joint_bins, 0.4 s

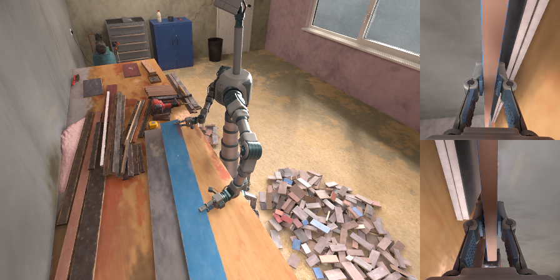R joints 14 49 -73 107 -74 -55 28, 431 -185 820, 98 20 -9, 9 2 100, 14. L joints -40 78 -35 88 -67 -75 75, 249 678 820, 86 50 -9, -10 -2 -100, 14. Torso joints 411. Base. Camera 258 1504 1950, -5 -79 -61, -100 6 0

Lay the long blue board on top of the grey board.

140 116 126 111 143 138 125 2 151 116 130 111 123 162 120 0 128 128 128 128
